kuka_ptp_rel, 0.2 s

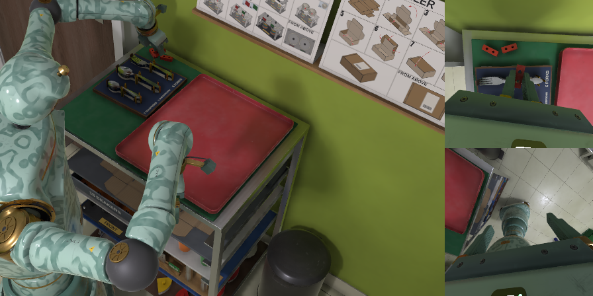R joints 132 38 -99 116 -96 110 -140, 386 -142 1151, 0 0 -100, 0 -100 0, 110. L joints 65 92 -64 92 99 -80 61, 432 624 973, 27 22 -94, 56 -83 -3, 15. Torso joints 322. Base. Camera 300 -908 2225, 17 64 -75, 98 -17 7

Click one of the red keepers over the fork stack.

R: PTP_REL {A1 -0.01, A2 -0.06, A3 -0.01, A4 -0.06, A5 0.00, A6 0.00, A7 -0.01}
L: PTP_REL {A1 -2.18, A2 2.85, A3 -1.55, A4 6.10, A5 -4.58, A6 1.47, A7 14.44}
L: GRIP(7.7)
